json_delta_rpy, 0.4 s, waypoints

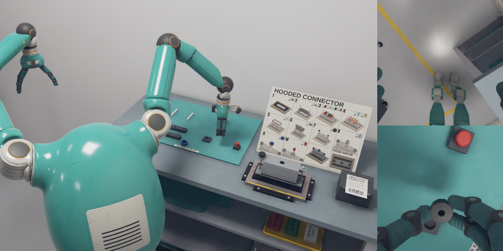R 182 -600 76, 0 1 -100, -87 49 0, 17, tips 0 -18 145, 12 17 147, -12 16 146. L 553 98 273, 0 0 -100, 0 -100 0, 126, tips 0 75 145, 12 -74 147, -12 -74 147. Base. Camera -999 208 1031, 73 -40 -55, -46 -89 4

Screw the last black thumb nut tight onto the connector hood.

{"right": {"position": {"x": -139.9, "y": -51.7, "z": 63.4}, "rotation": {"roll": 0.4, "pitch": -0.4, "yaw": 15.7}, "grip": 0.02, "thumb": {"thumb_x": 0.0, "thumb_y": 16.1, "thumb_z": -6.7}, "index": {"index_x": 0.0, "index_y": -13.6, "index_z": -5.4}, "middle": {"middle_x": 0.0, "middle_y": -11.1, "middle_z": -4.2}}, "left": {"position": {"x": -0.4, "y": -0.1, "z": 0.2}}}
